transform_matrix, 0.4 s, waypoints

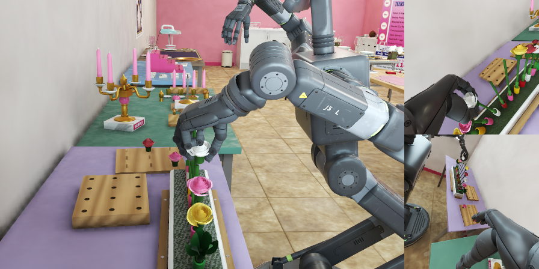R 289 -328 397, 0 0 -100, 50 86 0, 96, tips 15 -12 123, 21 106 124, 4 106 125, -13 107 122, -28 104 102. L 407 542 246, 7 -25 -96, -97 22 -13, 16, tips 15 -28 124, 24 -60 126, 6 -59 126, -10 -43 58, -22 -41 52. Base. Camera 385 1259 501, 2 -96 -29, -100 -3 3
right matrix: -0.864 0.504 0.001 0.289 0.504 0.864 -0.002 -0.328 -0.002 -0.001 -1.000 0.397; gripper: 0.096; thumb: 0.015 -0.012 0.123; index: 0.021 0.106 0.124; middle: 0.004 0.106 0.125; ring: -0.013 0.107 0.122; little: -0.028 0.104 0.102
left matrix: -0.244 -0.967 0.075 0.407 -0.942 0.218 -0.254 0.542 0.229 -0.133 -0.964 0.246; gripper: 0.016; thumb: 0.015 -0.028 0.124; index: 0.024 -0.060 0.126; middle: 0.006 -0.059 0.126; ring: -0.010 -0.043 0.058; little: -0.022 -0.041 0.052
base: 0.000 0.000 0.000

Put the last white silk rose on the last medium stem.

right matrix: -0.864 0.504 0.000 0.289 0.504 0.864 -0.001 -0.328 -0.001 -0.001 -1.000 0.397
left matrix: -0.252 -0.965 0.070 0.410 -0.944 0.229 -0.238 0.539 0.214 -0.126 -0.969 0.242; gripper: 0.001; thumb: 0.016 -0.035 0.123; index: 0.023 -0.056 0.124; middle: 0.006 -0.056 0.124; ring: -0.011 -0.043 0.057; little: -0.021 -0.041 0.052
